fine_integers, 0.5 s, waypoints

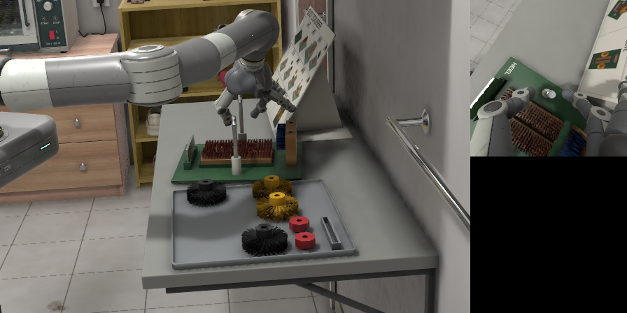R 412 575 102, -32 39 -86, 69 72 7, 50, tips 0 -37 176, 30 124 157, 0 36 178, -30 124 157. Camera 1124 -1166 690, -37 86 -35, 93 37 -5
41212,57471,10156,-9638,-24748,-3527,5026,0,-3736,17632,3034,12437,15685,0,3620,17818,-3034,12427,15731

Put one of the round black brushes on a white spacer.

42065,55569,19203,-11147,-24305,-3665,9598,0,-6091,17626,3034,12414,15690,0,5844,17811,-3034,12428,15776
